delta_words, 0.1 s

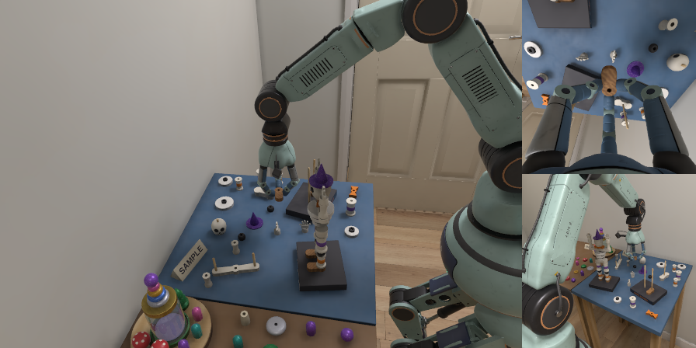R -4 610 767, -1 100 0, -86 0 52, 18, tips 0 -17 147, 15 9 147, -13 8 146. Base. Camera 1549, -5 59 81, 100 8 0

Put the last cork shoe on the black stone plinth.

R right 8 up 10 away 13 ccw 9 close 15t500505498i495493497m501500500 B500500500
